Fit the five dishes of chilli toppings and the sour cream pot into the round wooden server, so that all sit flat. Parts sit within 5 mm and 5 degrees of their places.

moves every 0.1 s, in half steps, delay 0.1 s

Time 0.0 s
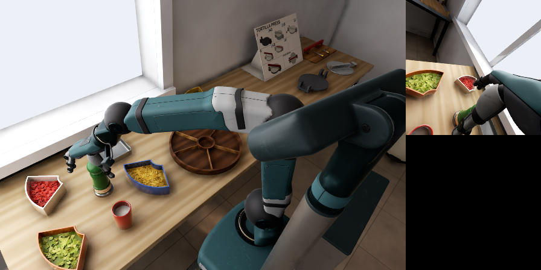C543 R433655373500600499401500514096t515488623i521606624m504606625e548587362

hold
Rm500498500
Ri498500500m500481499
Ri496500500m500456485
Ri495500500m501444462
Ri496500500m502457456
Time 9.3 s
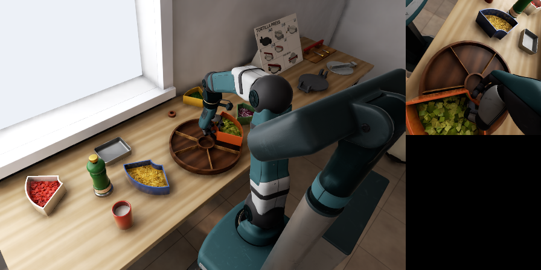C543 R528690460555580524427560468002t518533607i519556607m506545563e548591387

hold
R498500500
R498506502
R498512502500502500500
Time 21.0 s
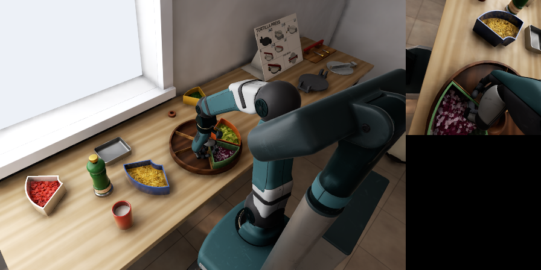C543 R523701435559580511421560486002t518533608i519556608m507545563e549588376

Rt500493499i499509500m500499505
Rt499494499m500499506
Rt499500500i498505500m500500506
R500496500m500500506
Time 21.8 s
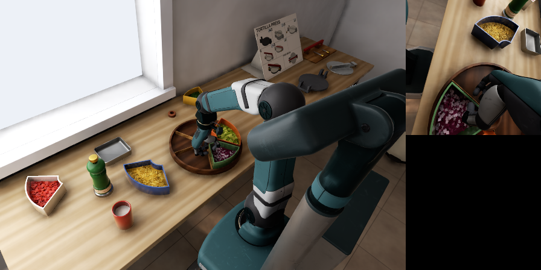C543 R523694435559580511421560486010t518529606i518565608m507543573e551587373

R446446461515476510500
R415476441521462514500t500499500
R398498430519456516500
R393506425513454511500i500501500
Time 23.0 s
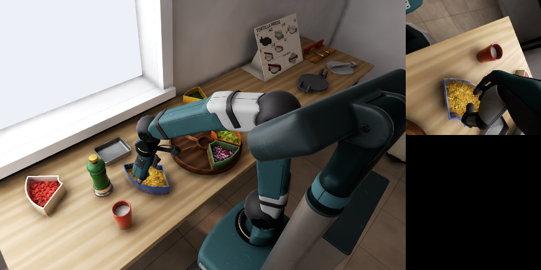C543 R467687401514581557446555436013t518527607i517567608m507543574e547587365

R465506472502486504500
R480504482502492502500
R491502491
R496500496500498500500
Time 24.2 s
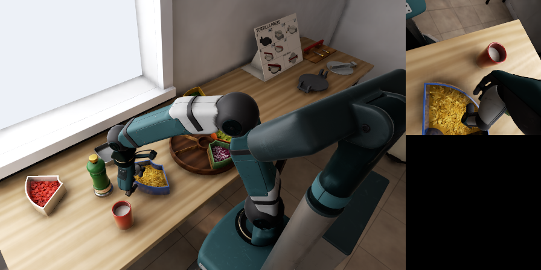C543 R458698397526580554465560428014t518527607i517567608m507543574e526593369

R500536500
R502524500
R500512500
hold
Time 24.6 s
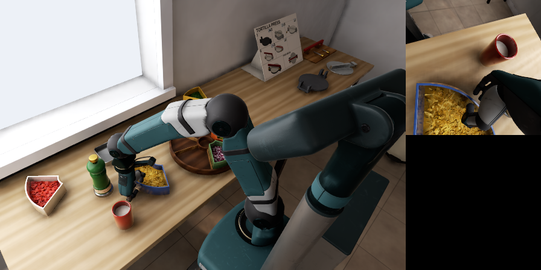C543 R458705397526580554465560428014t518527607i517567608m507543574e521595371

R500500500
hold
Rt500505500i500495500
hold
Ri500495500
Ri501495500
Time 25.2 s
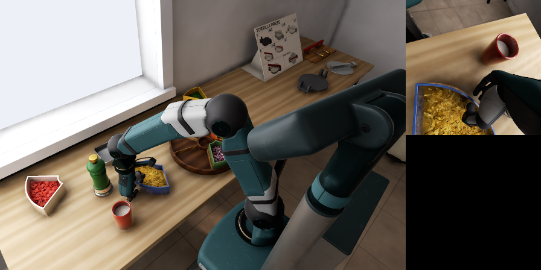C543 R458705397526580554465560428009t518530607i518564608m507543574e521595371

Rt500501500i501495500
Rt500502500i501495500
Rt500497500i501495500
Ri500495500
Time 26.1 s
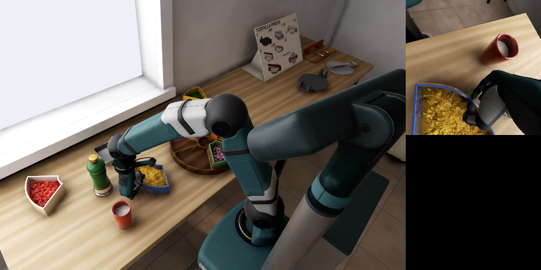C543 R458705397526580554465560428003t518531606i519554607m507543574e521595371

R500494500t501505498i501495498m500500497
R500484500t500505498m500500497
R500466500t500505497m500500497
R502448504500504500500t500506496i501494497m500500497
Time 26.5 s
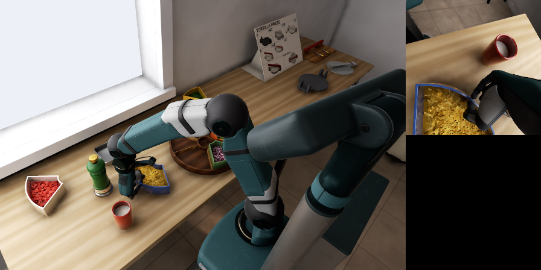C543 R458704397526580554465560428001t518533607i519555607m507543570e522595371

R514438525500520500500t500507495m500500497
R525436555500540500500
R540452588500562500500m500500497
R550474609500576498500
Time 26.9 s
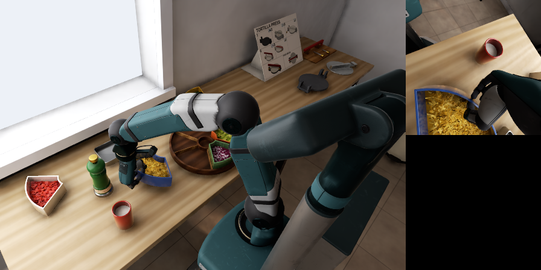C543 R461693402533580550455560434002t518532608i519555607m507543566e528592371

R555486618500584498500
R557488620500584500500i501494498m500501498
R559486620500586500500
R558488622500586500500
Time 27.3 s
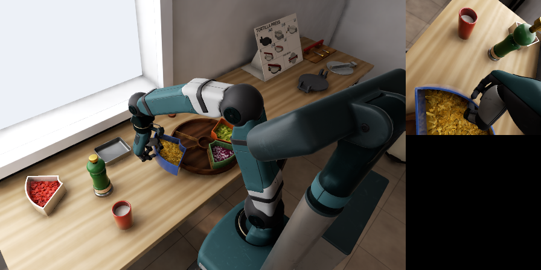C543 R472688424555580524427560468002t518532608i519555607m507544564e530593379

R560488622500584500500
R562488623500584500500
R562486623500584500500
R562488623500584500500
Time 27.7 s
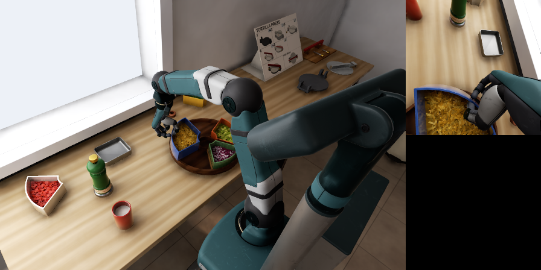C543 R485686448559580488422560516002t518532608i519554607m507544563e532596390

R565488621500584500500
R567488619500584500500t500508494m500501500
R564488611500580500500
R555492598502570500500
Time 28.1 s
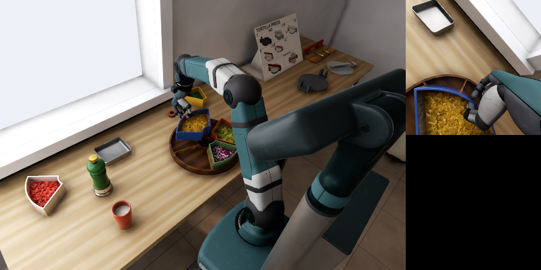C543 R498684472542580456445561557002t518532608i519554607m507545563e535602404

R541502572502552500500
R526512547500532500500
R512518521500516500500
R503516506i500495499
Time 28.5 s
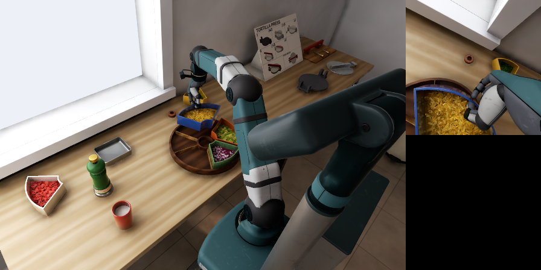C543 R506684487522580444471560574002t518533608i519555607m507545563e538609414

R500508500
hold
hold
hold
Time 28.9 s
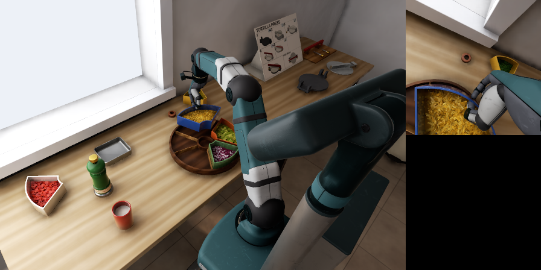C543 R506686488520580444473560575002t518533608i519555607m507545563e538609415

R502512500498504500500t501508494i501494498
R504526502498510500500t501509493
R502532502i501493497
R500528502i501494498
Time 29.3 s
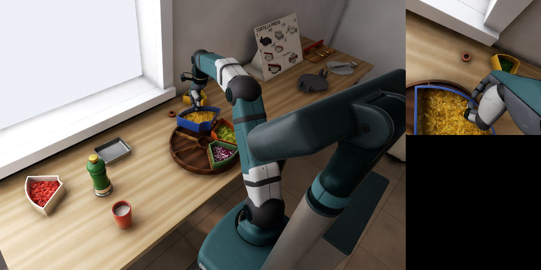C543 R506689488519580443475560576002t518533608i519555607m507545563e538610416

R500524500
R500520500
R500516500
R500514500
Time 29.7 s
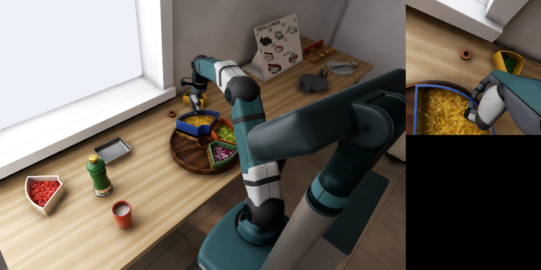C543 R506694488518580443476560576001t518534607i519555608m507545563e537611417

R500512500
R500512500
R500512498
R500512498
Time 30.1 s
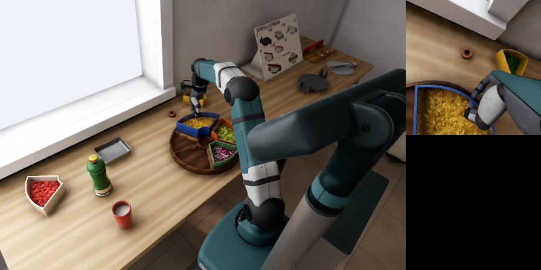C543 R506698488518580443476560576001t518534607i519555608m507545563e537612418

R500510500
R500510502
hold
hold
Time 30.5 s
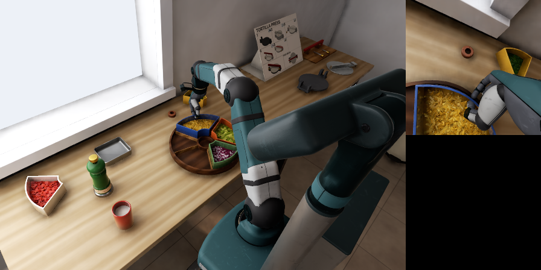C543 R506700488518580443476560576001t518534607i519555608m507545563e537613418

hold
R500500498t500504497i501497499
R500498498t500501500i500499500
R500496498t500498500i500502500
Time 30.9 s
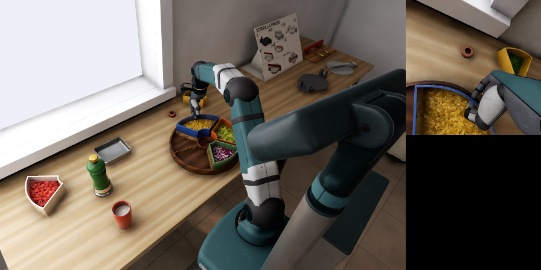C543 R506700488518580443476560576001t518534607i519554607m507545563e537613418

Rt500496500i499504500
Rt500493499i499510500m500499503
Rm500499506
Rt499499499i499506500
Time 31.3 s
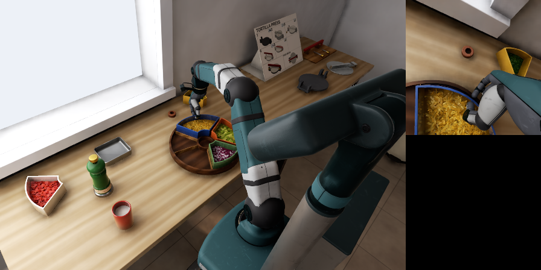C543 R506700488518580443476560576008t518529607i518559607m507545563e537612418

R500496500m499500506
R500476500t500503499m499500505
R502450502502504500500t500502500m500499505
R505426509506518503500m500500502
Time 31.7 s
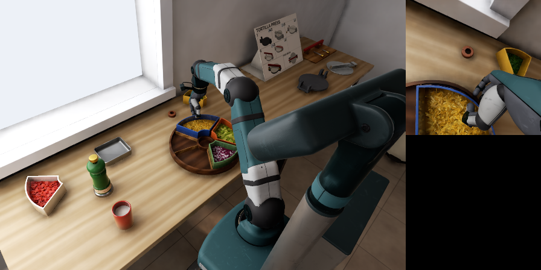C543 R506698488518580442476560576011t517528606i518565608m506544571e537612418

R508420517512536505500t500499500m500500502
R513446531521562512500t500499500
R516480542527586517500i500501500
R520500546520598520500
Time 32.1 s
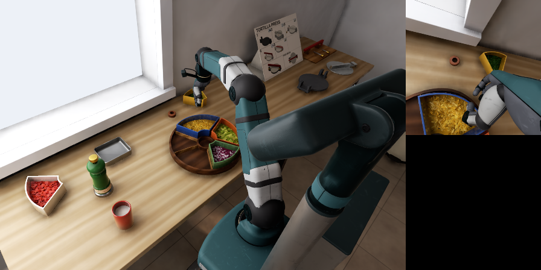C543 R507685492501585447494553585011t517529606i517565608m506544574e540607413

R519506548512602523500
R521508550500604520500
R519510550490604519500t500499500
R517510550484604517500
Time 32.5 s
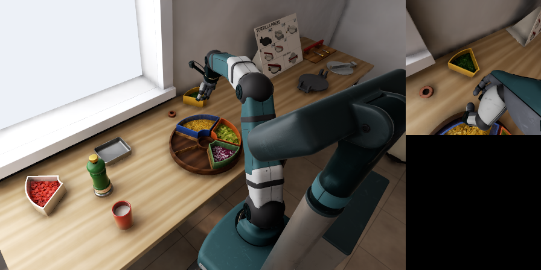C543 R509685502457586471547548574012t517528606i518566608m506544574e544605411

R515510548485606515500i500501500
R513508548485606513500
R511508547485604511500t500499500
R508506545485600509500
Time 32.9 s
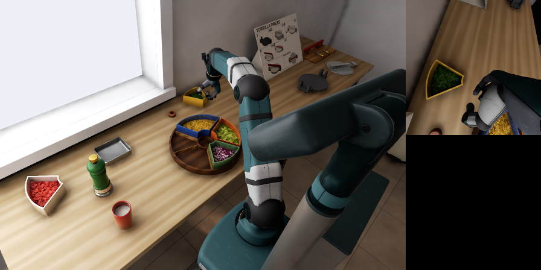C543 R512687514438578503577561518013t518527606i518567608m506544574e543611419

R506506541487592505500
R503506532490574503500
R502504524494556501500
R500502516496536502500
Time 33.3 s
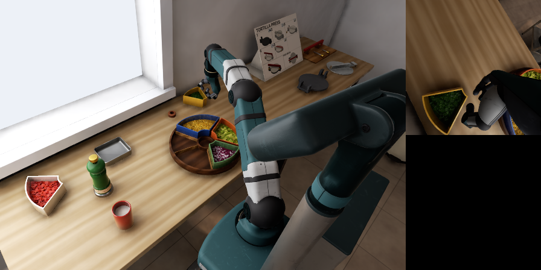C543 R513688523447577534568563464014t518527606i518567608m506544574e541621427

R501500508498522500500
hold
R500498502
hold
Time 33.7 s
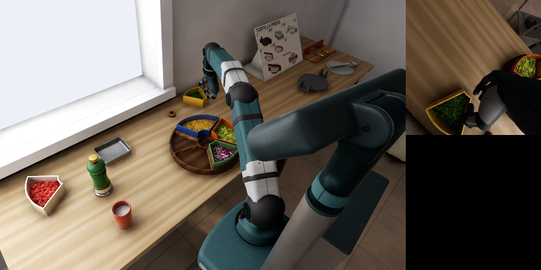C543 R514688526454578542560562450014t518527606i518567608m506544574e540625429

R500500500500500500500
R500504500
R500520502496500500500
R500538504494500499500
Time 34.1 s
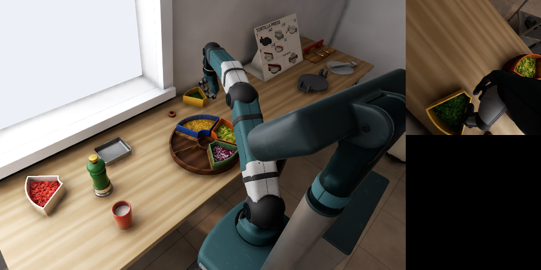C543 R514688526454578542560563450014t518527606i518567608m506544574e540625430

R500552504494500499500
R500552500
R500550500
R500544500500500500500
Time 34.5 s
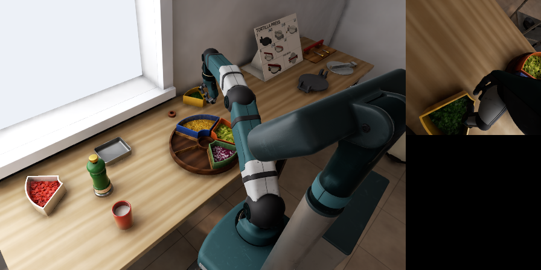C543 R514698526454580539561560448014t518527606i518567608m506544574e540630432

R500534500
R500520500
R500508500
hold
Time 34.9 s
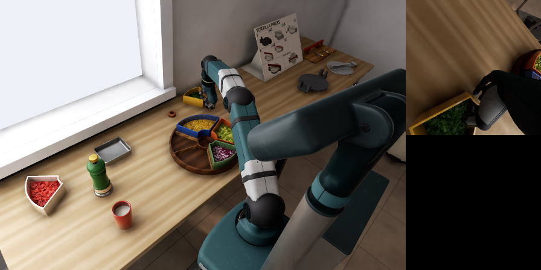C543 R514705527454580539561560448014t518527606i518567608m506544574e539631433

hold
hold
Rt500505500i500495500
hold
Ri500495500
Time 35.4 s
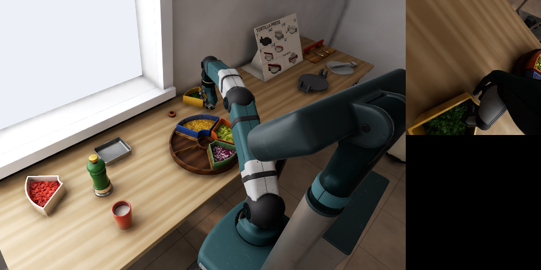C543 R514705527454580539561560448011t518529607i517565608m506544574e539631433

Ri501495500
Rt500501500i501495500
Rt500498500i501495500
Rt500496500i500495500
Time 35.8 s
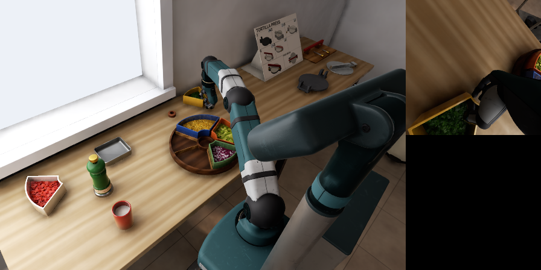C543 R514705527454580539561560448005t518532607i519559608m506544574e539631433

Ri500495500
Rt500500499i500499500
Rt500504499i500499498m500500499
Rt500505499i500498498m500500497
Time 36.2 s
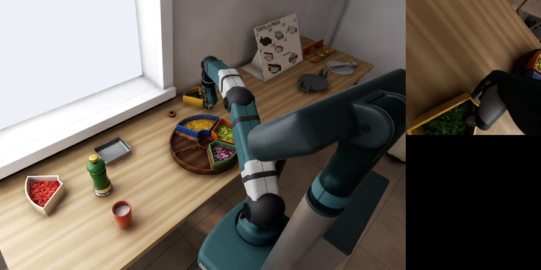C543 R514705527454580539561560448006t517529606i519556608m506544574e539631433

Rt501505499i501497498
Rt501505499i501496499m500500497
Rt500505498i501495498m500500497
R500498500t500506497i501494498m500500497
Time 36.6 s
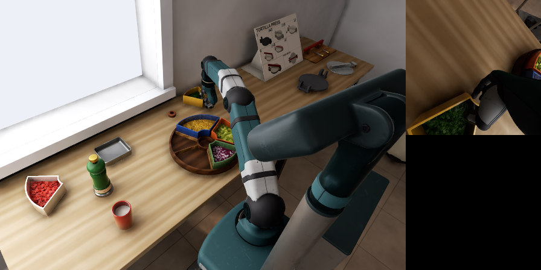C543 R514705526454580539561560448002t518533607i519555607m506544571e539631433

R500490500m500500497
R500474500t500507496i501493497m500500497
R500454500m500500497
R499434486500496500500
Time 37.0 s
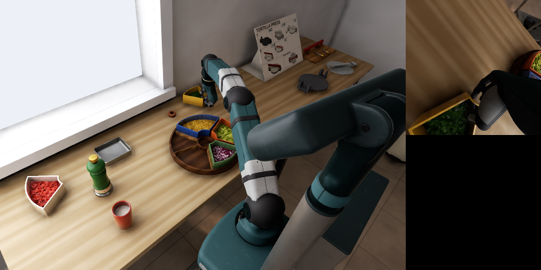C543 R514702527454580539561560448001t518533607i519555608m506544567e539631433

R498422464500488500500i501494497m500500497
R492420433502480500500
R491432405502472500500
R491448387500466500500m500501499
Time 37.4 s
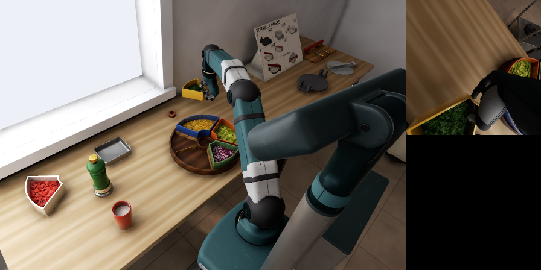C543 R512687517451580535565560454001t518533607i519555607m506544564e540620426

R490460378498464500500
R488470376498462500500
R488478374498462500500
R488486374498462500500
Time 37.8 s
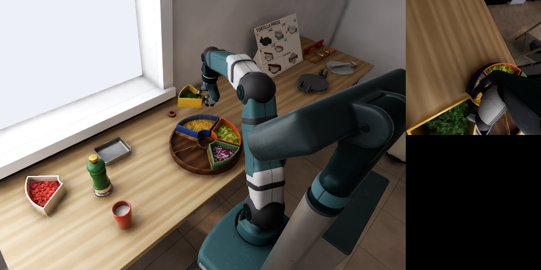C543 R510679491443580521575560473001t518533607i519555607m506545563e544600405

R488496372498460500500
R488506378498462500500
R491516389498466500500
R492524413498472500500
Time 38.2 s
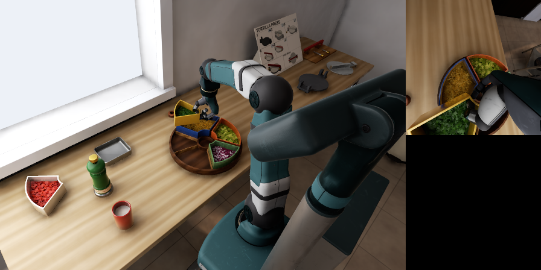C543 R507679465440580506579560493001t518533607i519555607m506545563e548591386

R494528439498480500500
R497526468500488500500
R499520486
R500512496
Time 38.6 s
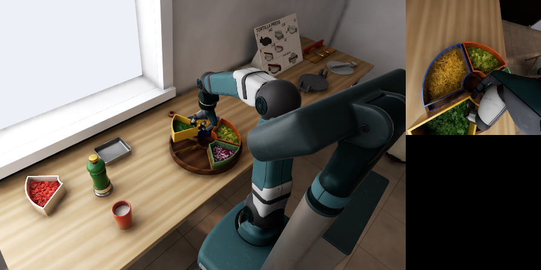C543 R506685454440580498580560503001t518533607i519555607m506545563e550588378

hold
hold
hold
R502514500500502500500
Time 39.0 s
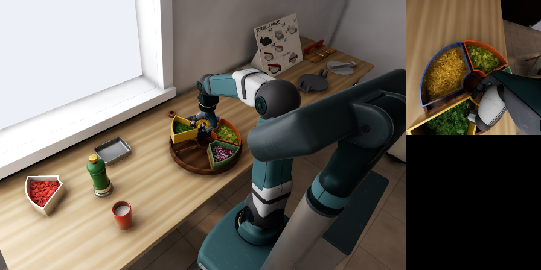C543 R506686454440580498580560503001t518533607i519555607m506545563e550588378

R502530500
R502536500500502500500
R500530500
R500524500
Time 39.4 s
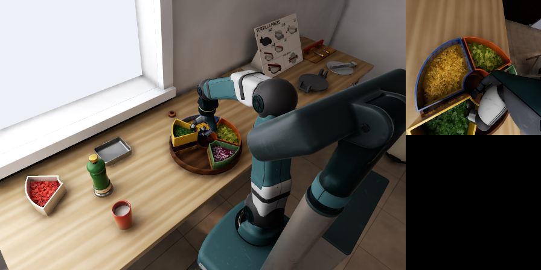C543 R506692454440580498580560502001t518533607i519555607m506545563e549589380

R500520500
R500516500
R500514500
R502514498
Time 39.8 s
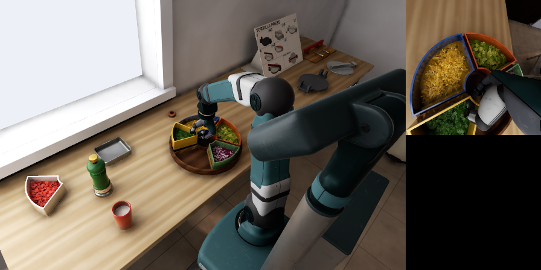C543 R506696454440580498580560502001t518534607i519555607m506545563e548590382

R502514500
R500512500
R500512500
R500512500
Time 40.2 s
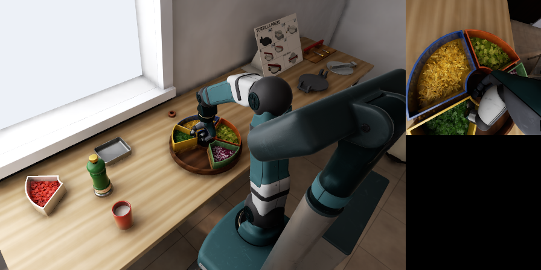C543 R506699454440580498580560502001t518534607i519555607m506545563e547590384

R502510500
R500506500
Rt501507495i501495499
hold
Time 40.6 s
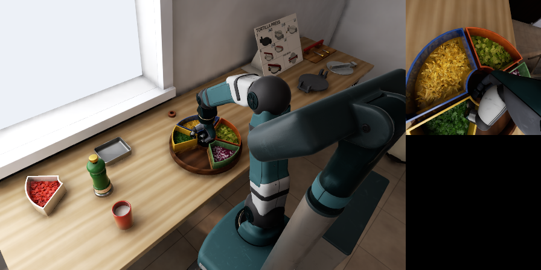C543 R506701454440580498580560502001t518534607i519554607m506545563e546590385

hold
R500500500t500504497i500498499
R500498500t499500500i500500499
Rt500498500i500502500
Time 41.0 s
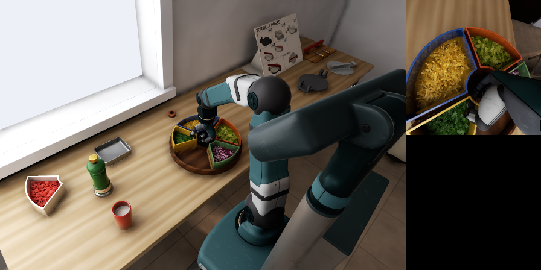C543 R506701454440580498580560502001t518533607i520555607m506545563e546590385

Rt500495500i500504500
Rt500493499i499509500m500499503
Rt499494500i498508501m500500506
Rt499500500m500500506
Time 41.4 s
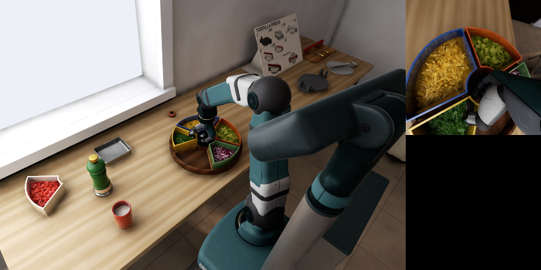C543 R506700454440580499580560502010t518528607i519561607m506544564e546590385

R500496500t500502500m500500506
R500476500t500503499m500499505
R498452500m500499505
R488428501500498500500
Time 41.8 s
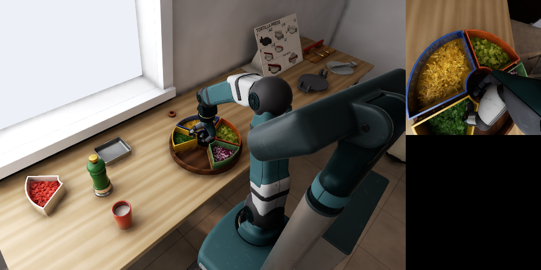C543 R506697454440580499580560502010t518529607i518564608m506544572e547590384

R470418503502496500500i500501500
R433432508502492502500
R398456512504488502500
R376476516504484502500
